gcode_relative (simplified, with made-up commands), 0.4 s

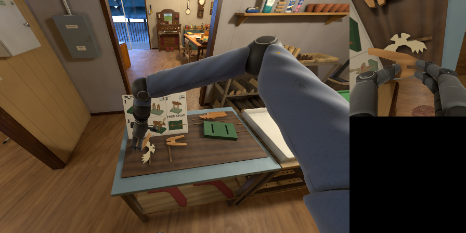R 543 281 117, -1 23 -97, -100 -6 -1, 35, tips 0 -29 176, 15 28 178, -15 28 178. Base. Head 9 41. Camera 140 12 700, 74 12 -66, 16 -99 0

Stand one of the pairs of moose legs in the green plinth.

G91 G1 X32.3 Y-59.2 Z34.5 A10.5 B5.7 C-11.8 S20.6
